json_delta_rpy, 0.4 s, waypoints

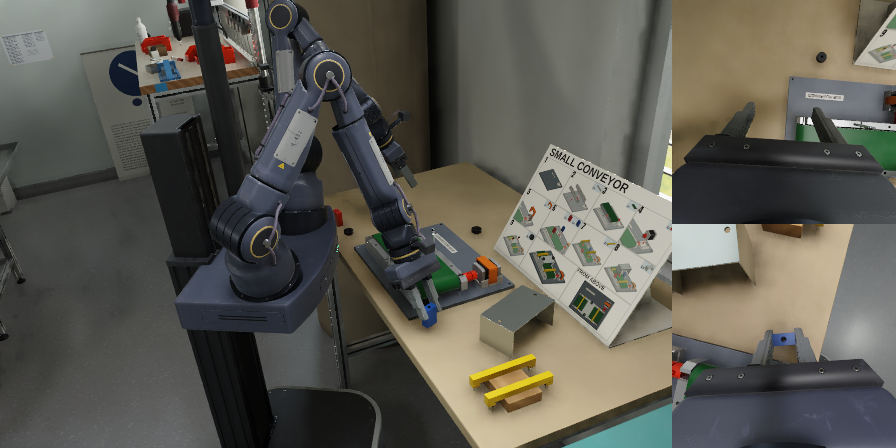R 418 -152 50, 35 -31 -88, -67 -75 0, 29. L 338 272 175, 40 23 -89, 50 -87 0, 82. Base. Camera 476 -1103 789, -22 85 -47, 98 19 -11

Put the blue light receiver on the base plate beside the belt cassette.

{"right": {"position": {"x": 12.3, "y": 30.9, "z": 59.8}, "rotation": {"roll": 0.1, "pitch": 0.1, "yaw": 7.6}, "grip": 0.00}, "left": {"position": {"x": -0.3, "y": -1.0, "z": 0.4}}}
